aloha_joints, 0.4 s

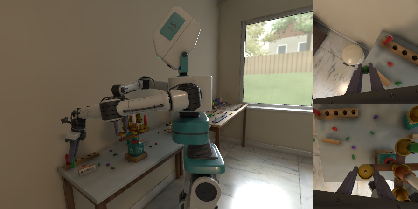R joints 99 11 -97 88 -81 85 -63, 447 2 210, 0 0 -100, -66 -75 0, 48. L joints 84 17 -96 53 77 -68 48, 678 161 115, 30 4 -95, 13 -99 0, 19. Torso joints 399. Base. Camera 73 907 528, 16 -97 -16, -99 -16 -4
[1.470, 0.291, -1.681, 0.927, 1.345, -1.184, 0.840, 0.15, 1.736, 0.200, -1.699, 1.544, -1.410, 1.483, -1.095, 0.37, 0.399, 0.000, 0.000, 0.000]

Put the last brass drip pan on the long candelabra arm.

[1.470, 0.291, -1.681, 0.927, 1.344, -1.183, 0.841, 0.11, 1.702, 0.199, -1.721, 1.546, -1.440, 1.451, -1.093, 0.30, 0.399, 0.000, 0.000, 0.000]
